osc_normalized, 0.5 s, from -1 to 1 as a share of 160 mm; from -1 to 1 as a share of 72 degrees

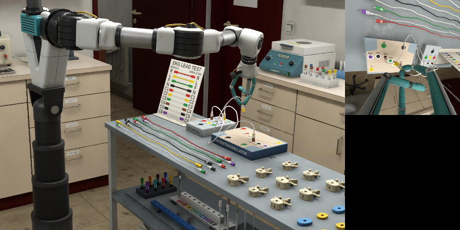R 688 -359 194, 21 30 -93, 41 84 37, 32, tips 0 53 154, 7 2 197, -7 2 197. Base. Camera -838 -1829 763, 60 75 -28, 79 -62 2

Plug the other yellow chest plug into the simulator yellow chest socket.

[0.343, 0.011, -0.042, 0.247, -0.177, -0.254, 0.81, 0.000, 0.000, 0.000, 0.000, 0.000, 0.000, 0.000, 0.000, 0.000, 0.000, 0.000, 0.000]
